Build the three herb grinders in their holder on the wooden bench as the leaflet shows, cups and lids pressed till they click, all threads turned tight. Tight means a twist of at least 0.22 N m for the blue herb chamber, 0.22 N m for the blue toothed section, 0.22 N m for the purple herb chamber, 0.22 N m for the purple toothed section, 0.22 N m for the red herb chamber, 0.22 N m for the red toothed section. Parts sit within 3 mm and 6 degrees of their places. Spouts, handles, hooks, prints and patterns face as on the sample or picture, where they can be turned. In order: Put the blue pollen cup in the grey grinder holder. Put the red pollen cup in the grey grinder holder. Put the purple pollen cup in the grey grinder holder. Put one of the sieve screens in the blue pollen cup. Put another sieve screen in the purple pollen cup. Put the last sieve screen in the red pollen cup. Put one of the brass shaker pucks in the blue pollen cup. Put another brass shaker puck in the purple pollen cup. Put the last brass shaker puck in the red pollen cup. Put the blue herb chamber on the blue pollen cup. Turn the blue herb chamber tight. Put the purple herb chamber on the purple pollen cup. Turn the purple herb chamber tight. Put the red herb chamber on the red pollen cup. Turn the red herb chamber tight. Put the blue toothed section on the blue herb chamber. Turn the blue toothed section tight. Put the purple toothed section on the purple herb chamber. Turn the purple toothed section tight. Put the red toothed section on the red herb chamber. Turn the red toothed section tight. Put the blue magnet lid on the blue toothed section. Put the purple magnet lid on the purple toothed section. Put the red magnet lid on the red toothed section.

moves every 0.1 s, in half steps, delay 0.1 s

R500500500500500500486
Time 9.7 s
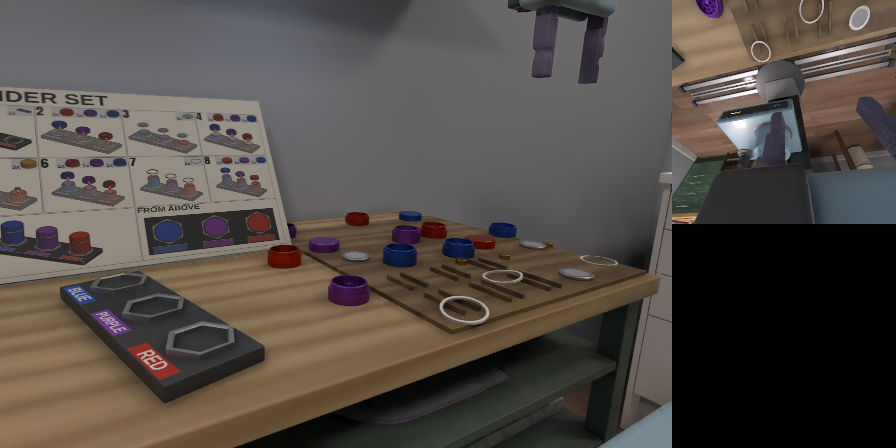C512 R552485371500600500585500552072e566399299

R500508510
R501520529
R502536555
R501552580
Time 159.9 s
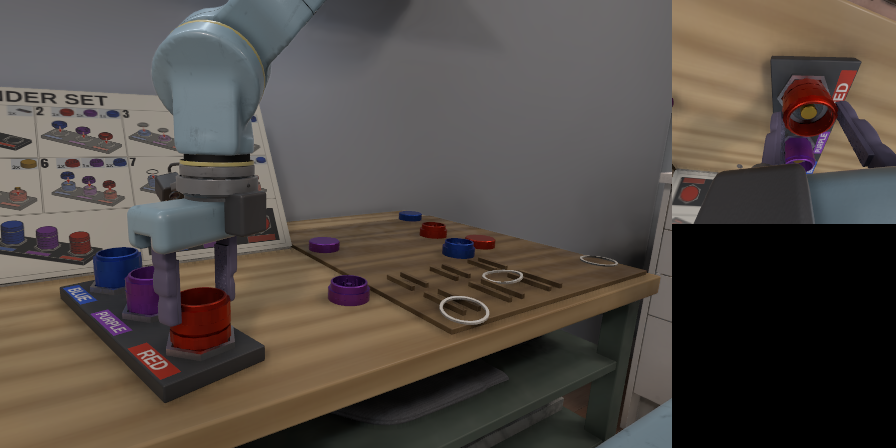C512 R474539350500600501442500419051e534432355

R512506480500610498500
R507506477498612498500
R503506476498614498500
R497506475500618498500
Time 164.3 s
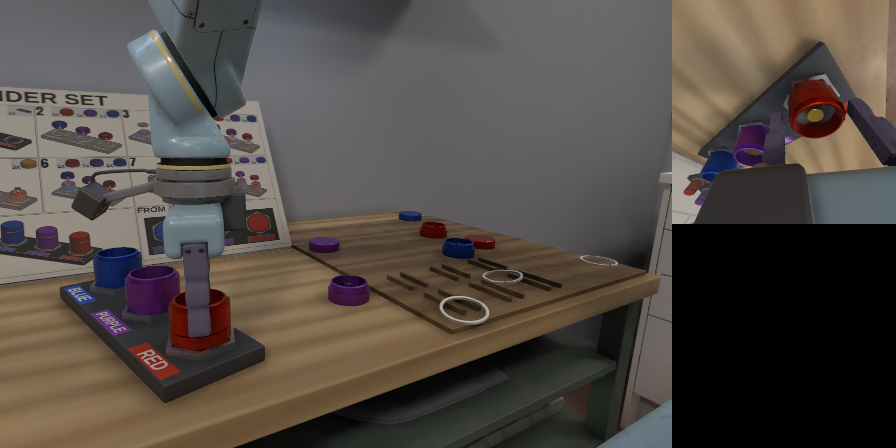C512 R468539351500600501537500407063e509444298

R478500479500384500500
R483500474500386500500
R487502471498384500500
R496502471498384500500
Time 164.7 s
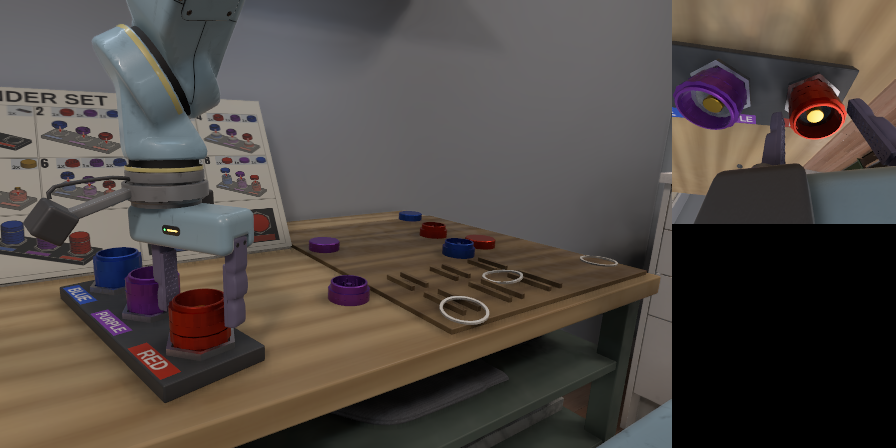C512 R463539346500600500595500468063e512439306

R502500470500384500500
R508500471500384500500e518480524
R514502472500384500500e518480524
R519502477500386500500
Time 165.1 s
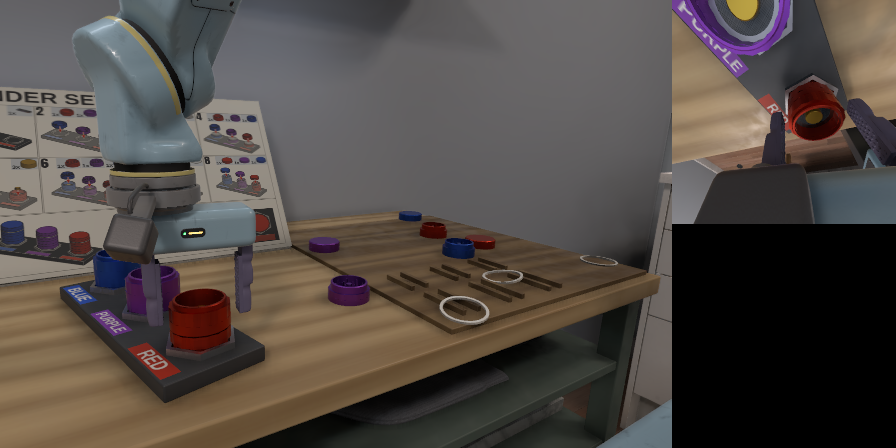C512 R464540340500600500585500553063e516434313

R524500480498388500500
R522500490498404500500
R519500498500426500500
R512500502500460500500
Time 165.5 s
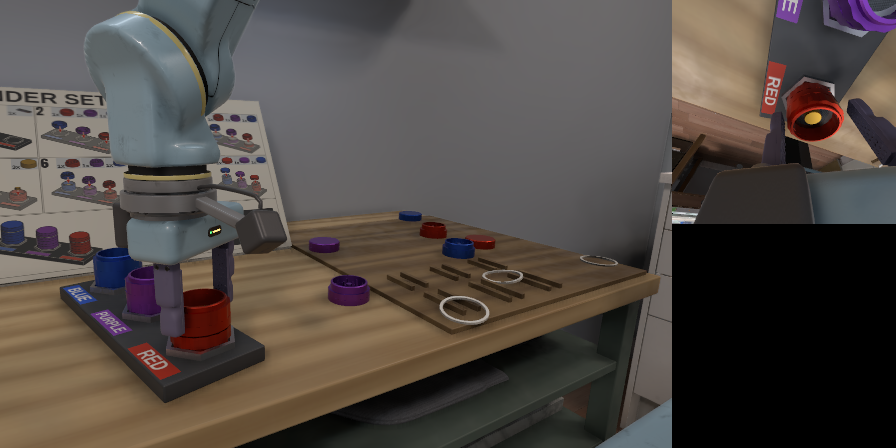C512 R469540337500600500524500597063e521430320

R506500503500486500460
R501502504500498500460
R502502502500502500460
R500500502500502500460
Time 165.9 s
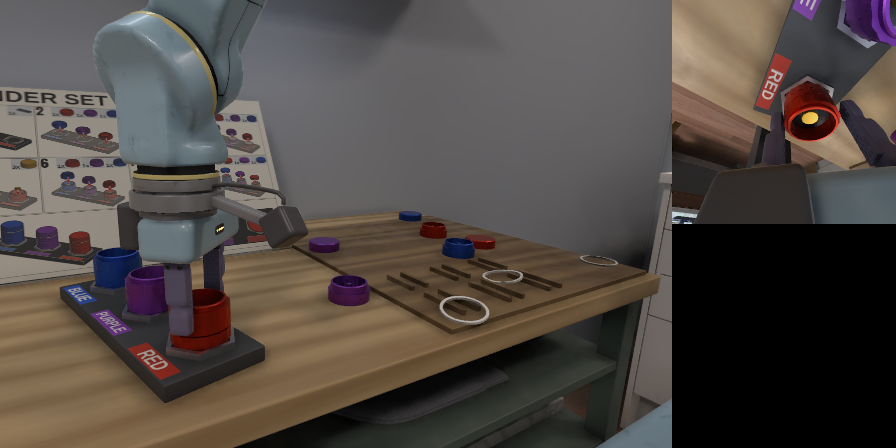C512 R470540338500600500512500599052e522429323

R500500502500502500490
R500500502500502500490
R502500502500500500490
hold
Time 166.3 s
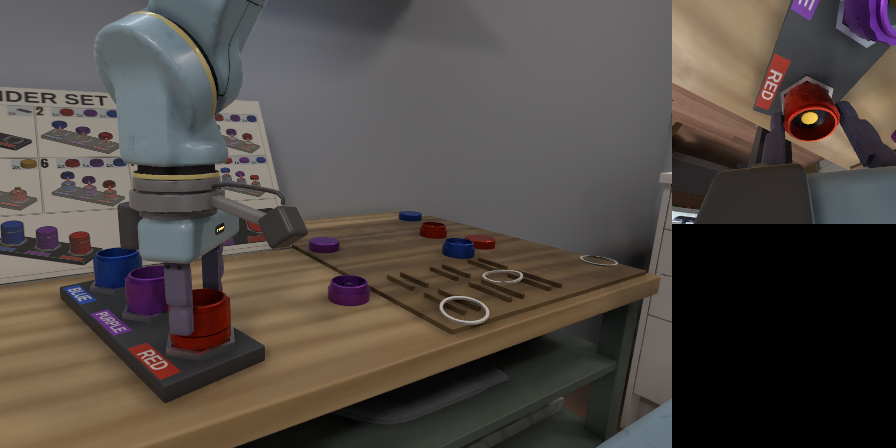C512 R470540338500600500513500599051e522429323

hold
hold
R495500503500526500500
R489502506500554500500
R486502509500580500500
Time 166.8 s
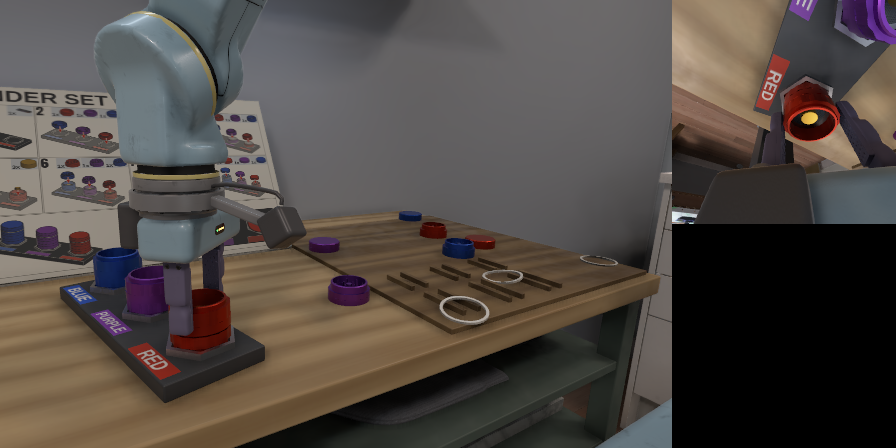C512 R469540338500600500519500598051e522429322

R483502515500598498500
R484502519500608498500
R488502522500610500500
R491502525502610500500e479524461
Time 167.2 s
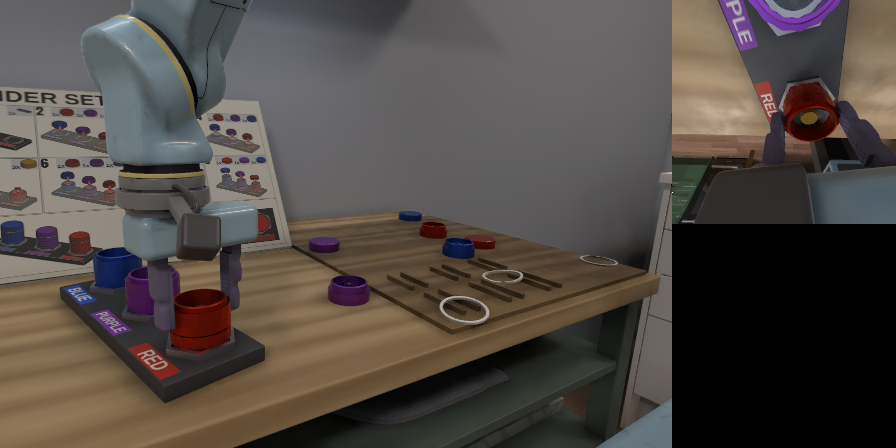C512 R466540340500600500576500565051e518432316

R495502526502610498500e477526461
R499502526500608498500e480524468
R505504527500608498500
R509502526502608498500
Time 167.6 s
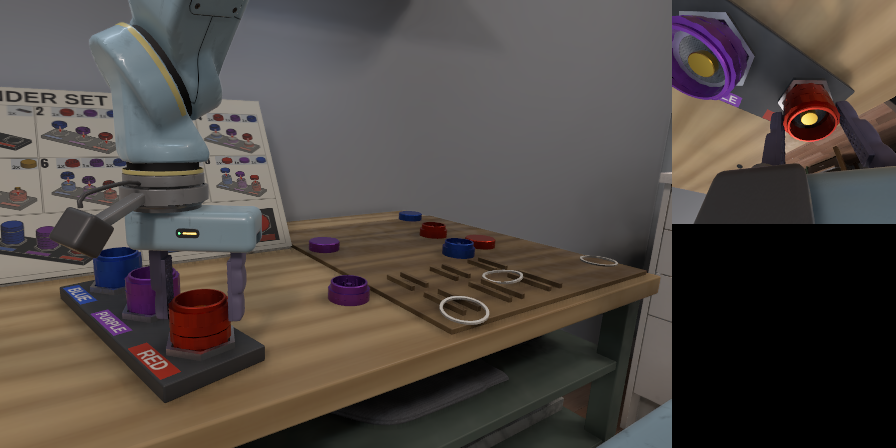C512 R464540345500600500599500489051e514437309

R512502523502608498500
R516504521500608498500
R519504518500608498500
R522502514502610498500
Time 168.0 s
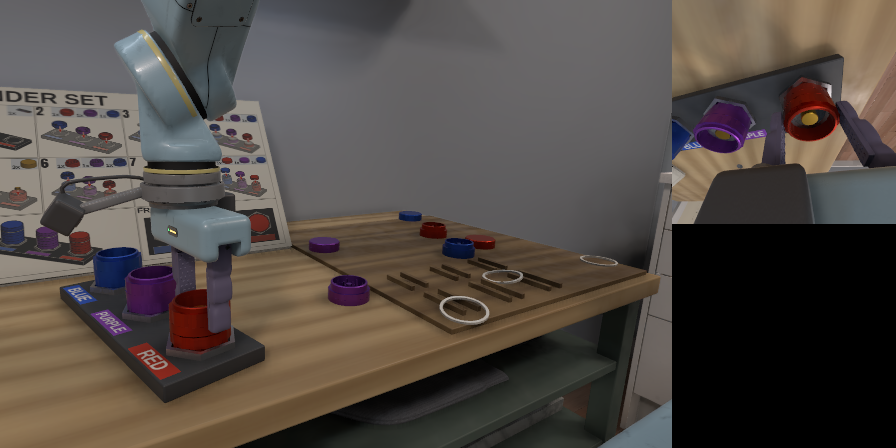C512 R467540349499600500561500421051e511441302

R522502510502610498500
R523502507500608498500
R522502502502608500500
R521502498502610500500e486542446
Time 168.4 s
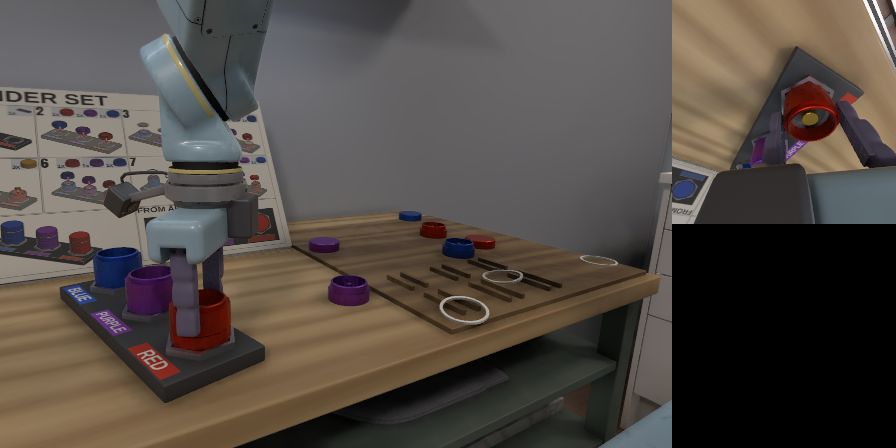C512 R472540350500600500485500401051e509446294

R519502496502604500500
R513502496502580500500
R506502501502554498500
R504502503502542498500
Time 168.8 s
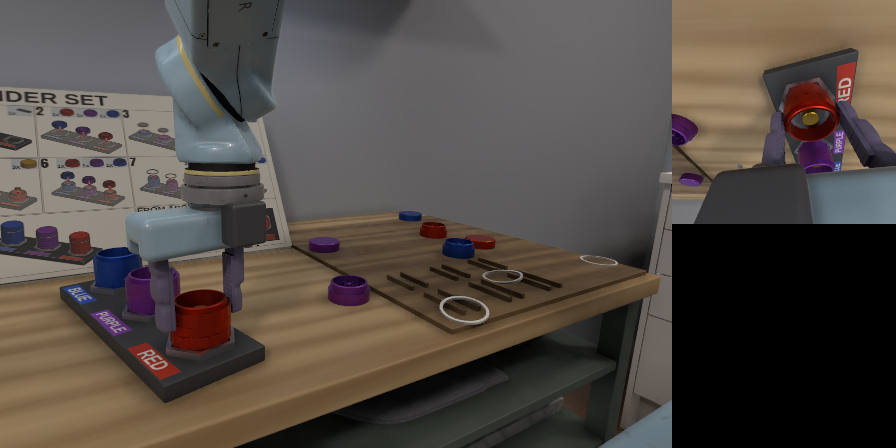C512 R475540347500600499425499434051e507453284

R504502503502540500500
R504502503502540500500
R504502503504538499500
R503502505504532499500
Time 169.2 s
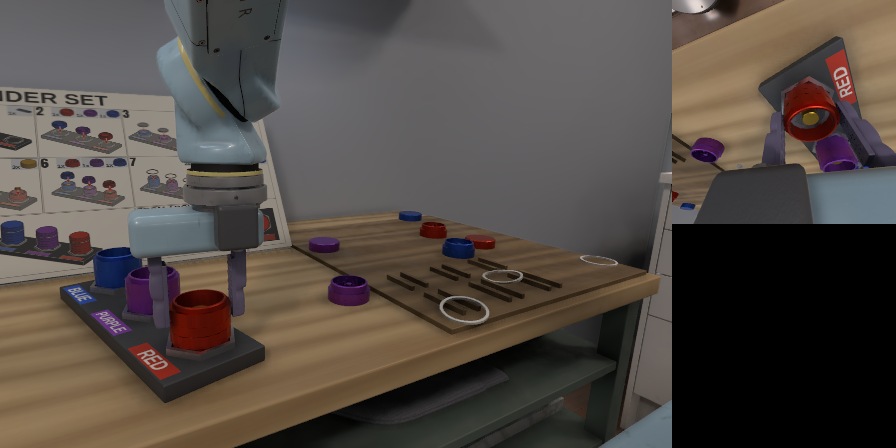C512 R476540346500600499409499458051e506456280

R503502505502528500500
R501502506502526498500
R503502507504524499500e493528484
R503502507504524501500e492536480
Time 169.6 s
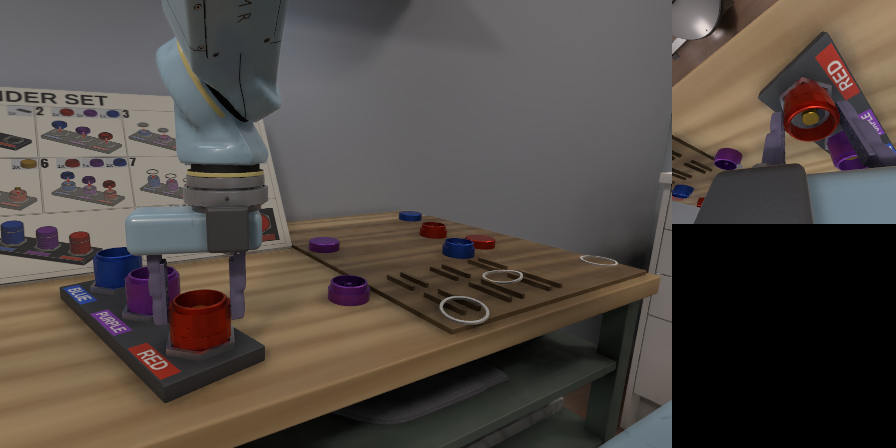C512 R477540344500600499403500477051e506459277

R503502507504524499500e492538478
R502502509504516499500
hold
R502502511
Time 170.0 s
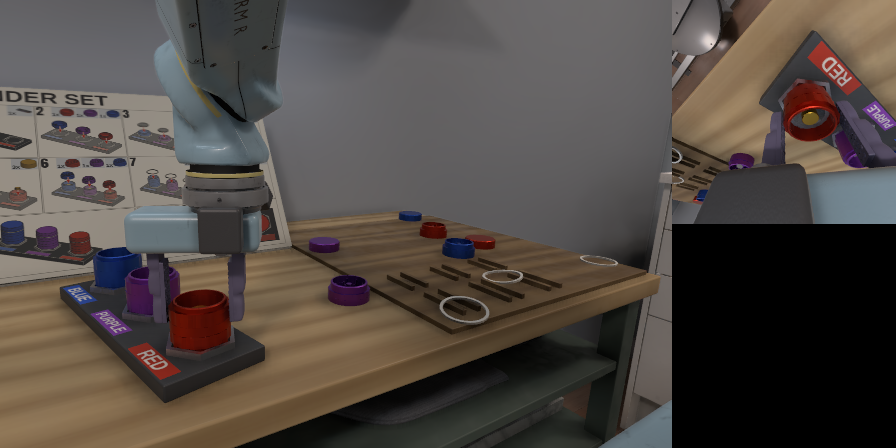C512 R477540343500600499401500490051e505464274

hold
R502502511502504498511
R505502505e498516491
R509500504504500499500e497524483
R504500501502476500500e498514491
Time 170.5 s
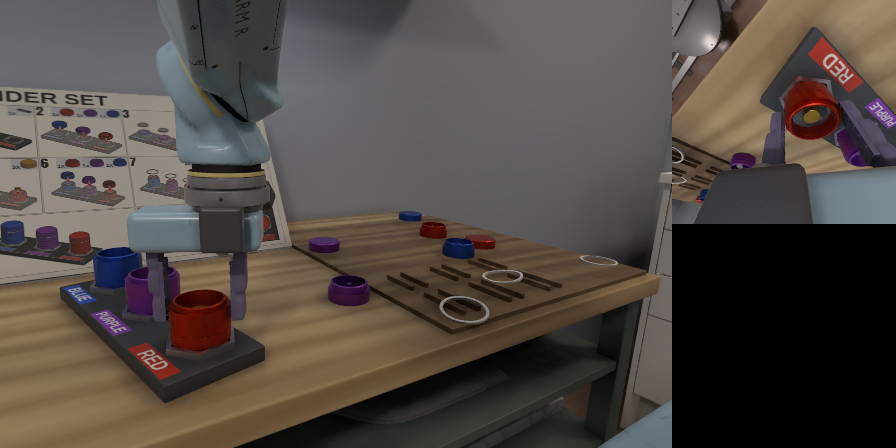C512 R477540344500600499400500491058e505465274

R500500510500450500500
R494502519500424498500
R490500522500404500500
R481500523498394500500e507442558
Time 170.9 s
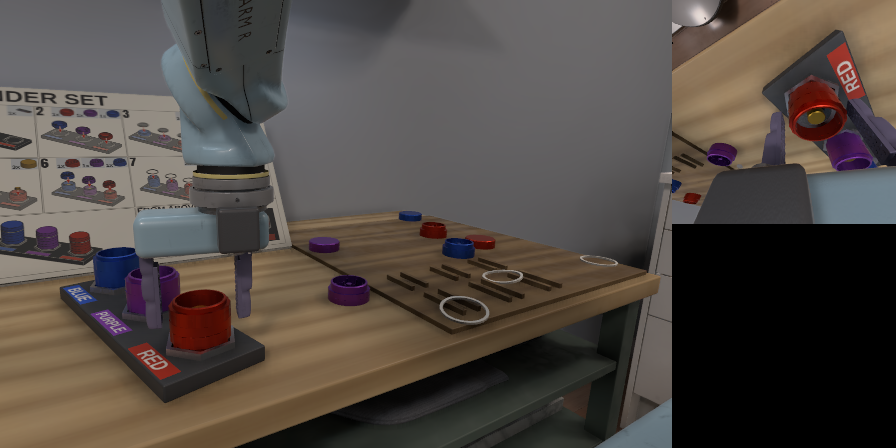C512 R477540346500600500409500458062e504464276

R478500520498392500500
R475498513500392500500
R474498509500392500500
R473500505498396500500
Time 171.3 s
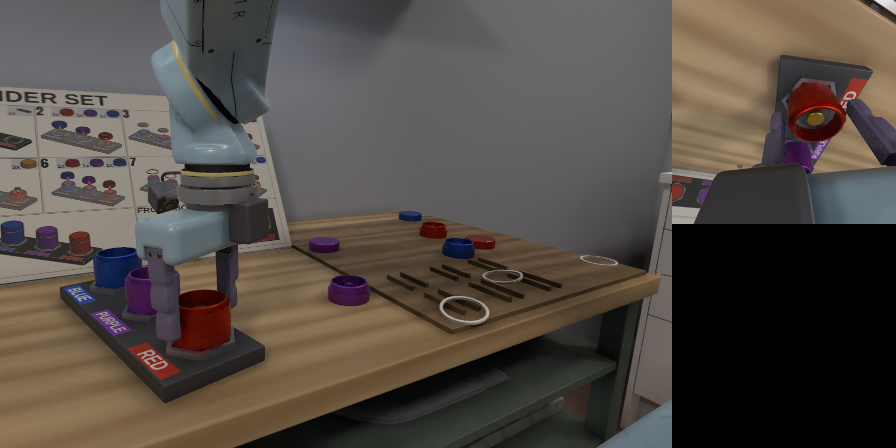C512 R473540350500600500468500405062e506453287

R472500499498396500500
R471500490500394500500
R474500487500392500500
R479500482498392500500e511478529
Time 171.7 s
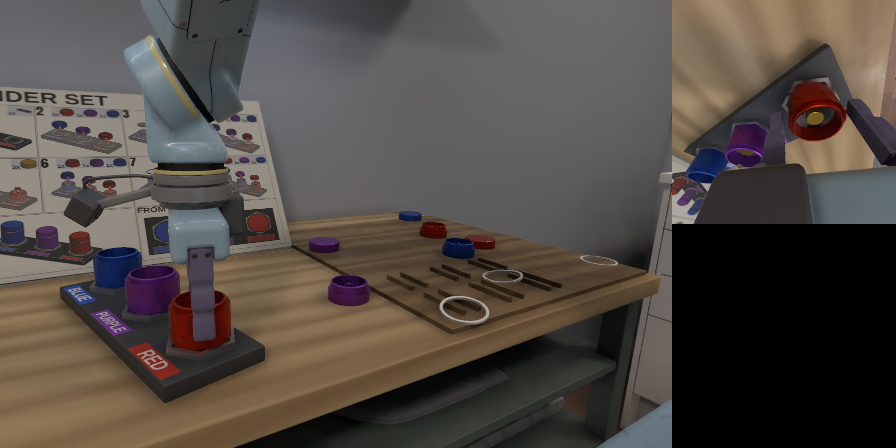C512 R467540350500600500545500411062e508446297

R481500480498394500500
R487500475500394500500
R493500472500394500500
R499500471500394500500
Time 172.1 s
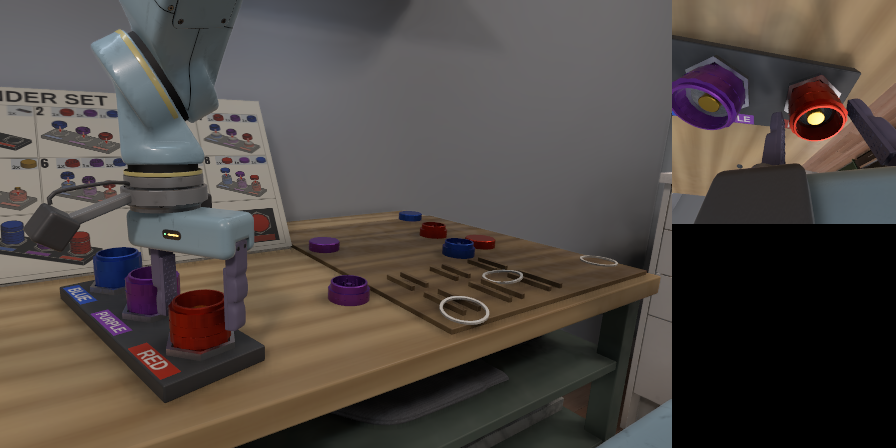C512 R463540346500600500596500471062e511441303

R503500472498394500500
R509500473498394500500
R513500476500398500500
R516500483500410500500
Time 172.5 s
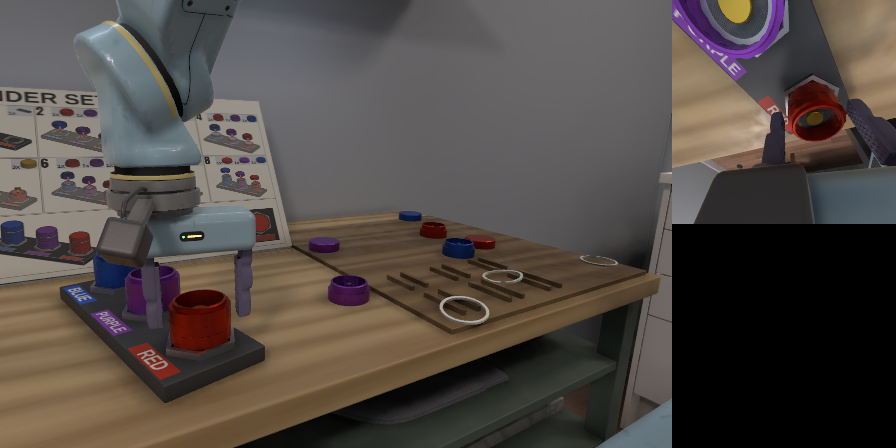C512 R464540340500600500587500549062e515435310

R516498493500432500500e515484517
R512500500500462500500
R506500501500488500460
R502500502500500500460
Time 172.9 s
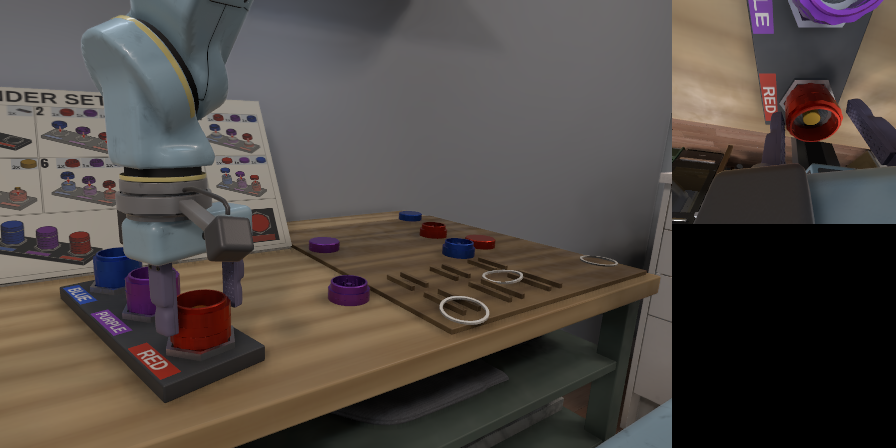C512 R467540338500600500551500586062e518432314

R502500502500502500460
R502500502500500500460
R500500500500500500490
R500500500500500500490
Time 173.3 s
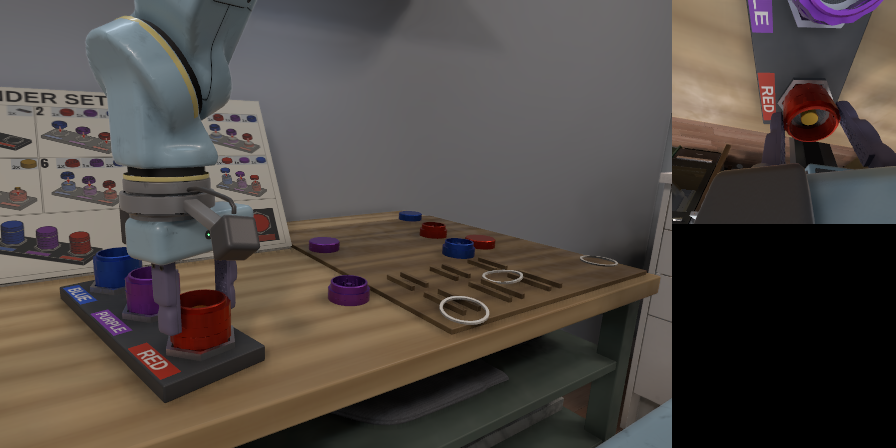C512 R467540338500600500551500586051e518432314

R500500500500500500490
hold
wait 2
R495500503500528500500
R490500508500558500500
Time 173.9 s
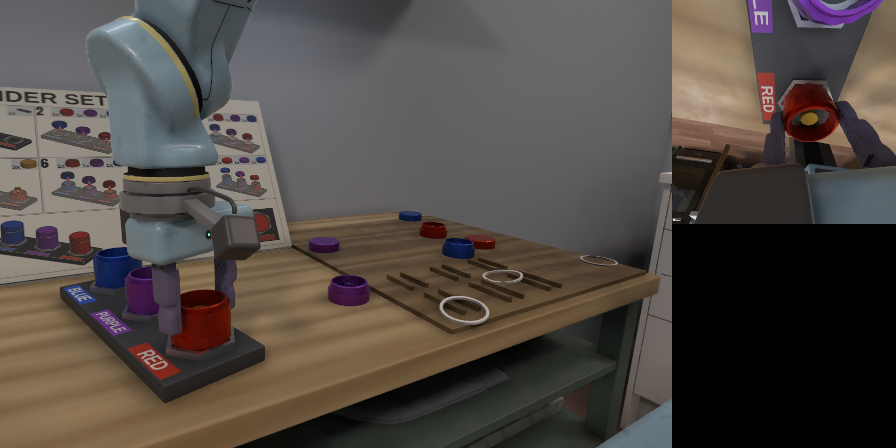C512 R467540338500600500551500586051e518432314

R489500514500584500500
R488502520500604500500
R491502525500614498500
R497502526500616498500
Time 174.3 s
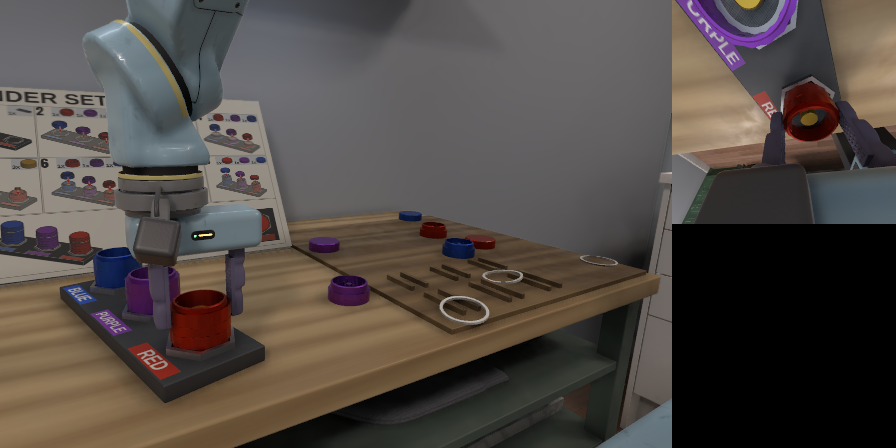C512 R465540341500600500590500543051e515435309

R503502527502616500500e479530461
R507502526502616498500e479532461
R512502525500614498500e480532466
R516502521500614500500
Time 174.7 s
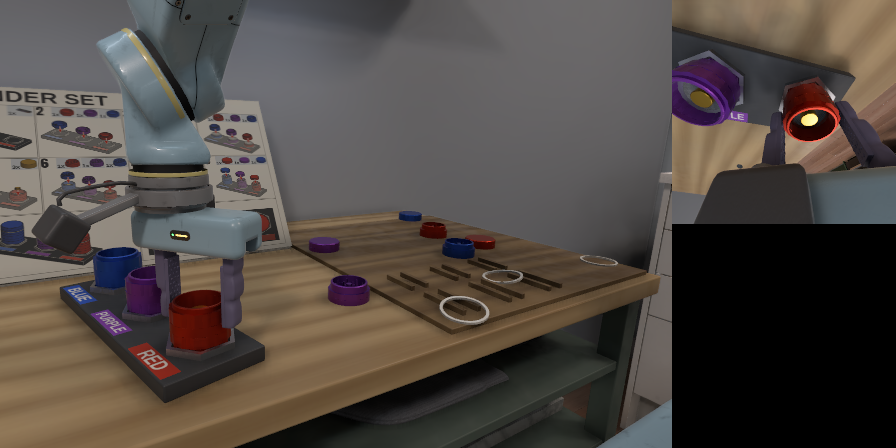C512 R465540346500600500591500459051e511441302

R517502516502596498500
R514502511500576498500
R513502509500558500500
R511502506502546500500
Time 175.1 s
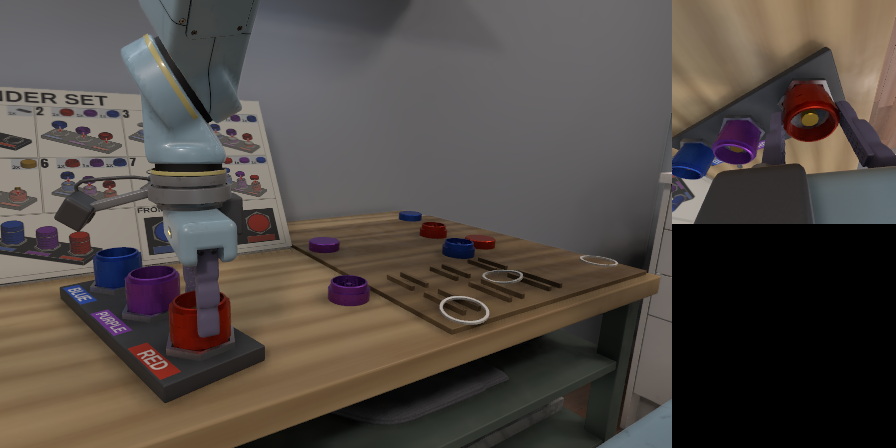C512 R468540349500600500541500409051e508446296

R509502506502542500500
R509502506500540500500
R507502505500538498500
R507500503502538498500
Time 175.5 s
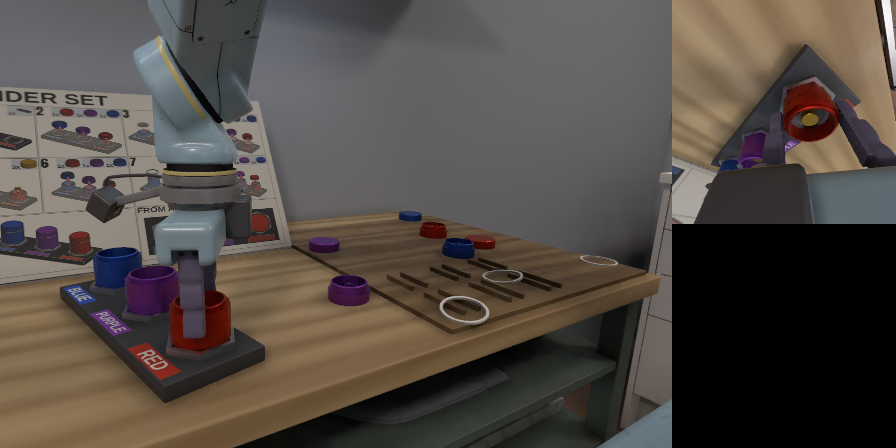C512 R470540350500600500509500400051e507448292

R509500504502540500500
R509500504502540500500
R510500502502540500500e494520480
R510500502502540500500
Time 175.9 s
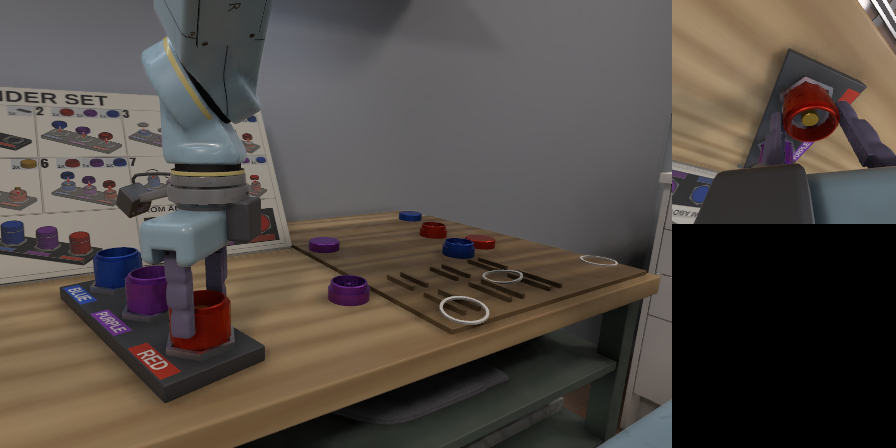C512 R472540350500600500479500402051e507451289

R508500502502540500500
R508500502502538500500
R506500501502530500500
R506500503502520500500
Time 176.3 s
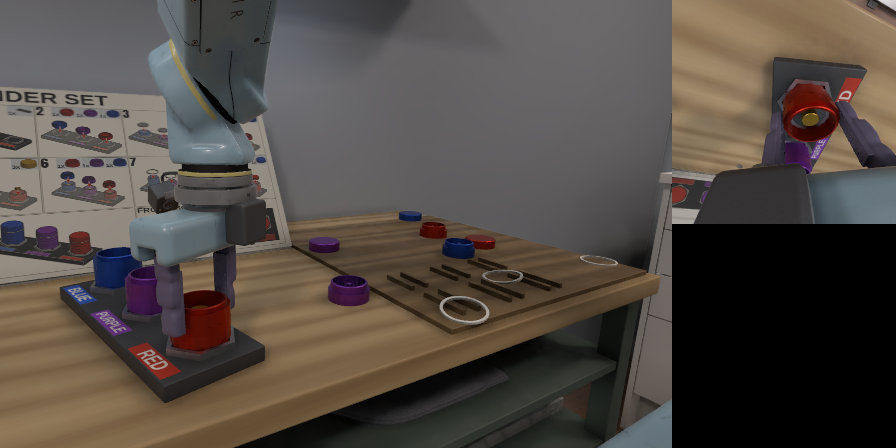C512 R474540349500600500453500412051e506454285

R504500503502516500500
R504500503502516500500
R504500503502516500500
R503500505502514500500
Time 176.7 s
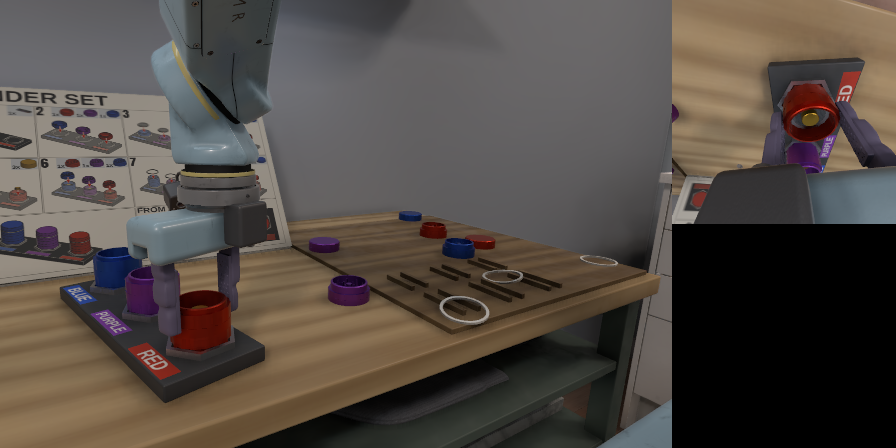C512 R474540348500600499442499419051e505456283

R500500500500500500500
hold
hold
hold
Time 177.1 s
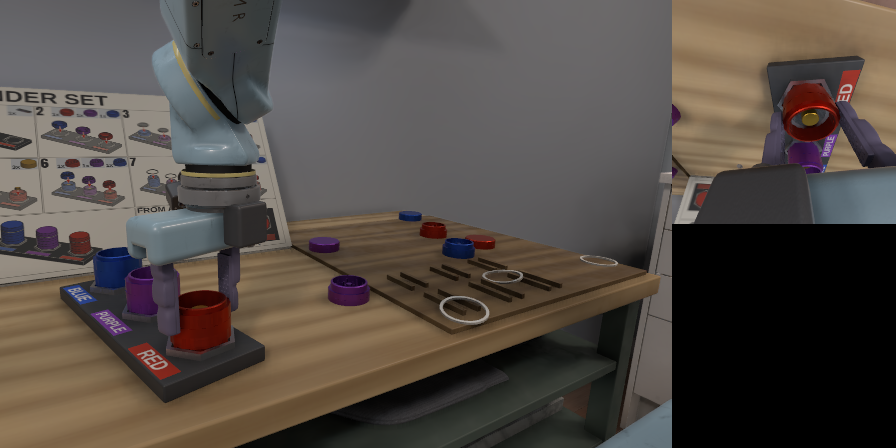C512 R474540348500600500441500419051e506456283

hold
R502500502500498500510
R503500505500498500509
hold
hold
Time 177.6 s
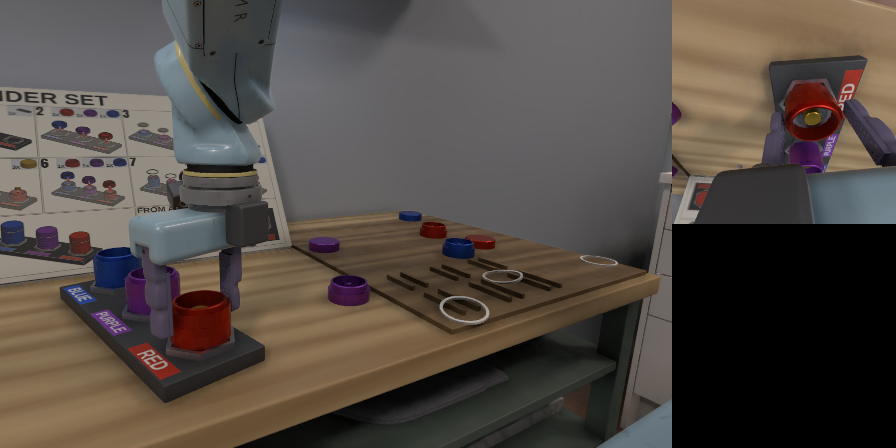C512 R474540349499600500442500419060e506456283

hold
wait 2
R500478500
R502452502500498500500
R511426516500486500500
